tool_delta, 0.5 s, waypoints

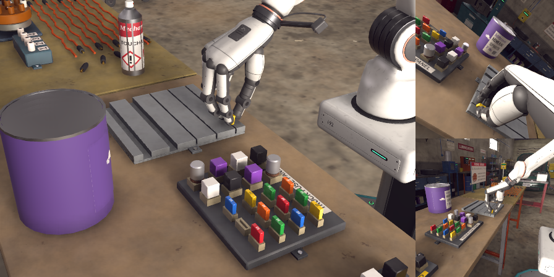R 57 506 940, -5 100 -2, -86 -6 -51, 5, tips 22 51 177, 34 77 179, 9 78 178, -14 57 94, -30 56 85. Base. Camera 532, 1 52 85, 100 -2 0

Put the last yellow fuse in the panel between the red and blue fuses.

R501502487500500500495t503529489i497485494m499488493r500500492l501501493
